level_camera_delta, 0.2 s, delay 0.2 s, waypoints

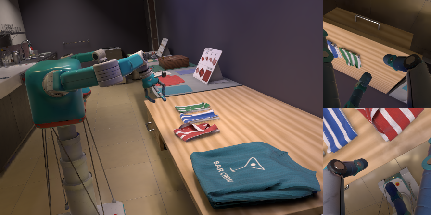R -54 362 1392, 34 93 14, -87 37 -34, 43, tips 0 -28 123, 93 0 111, 0 28 123, -95 0 110. L -332 355 1924, 52 83 -22, -76 56 32, 30, tips 0 22 123, 92 0 112, 0 -22 123, -96 0 109. Base. Camera 1357, -3 29 96, 99 11 0

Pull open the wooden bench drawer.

R501501501500500500499t500501500i503500497m500499500r498500498 L501500500499499501499t500500500i504500496m500499500r501500501 B498503465
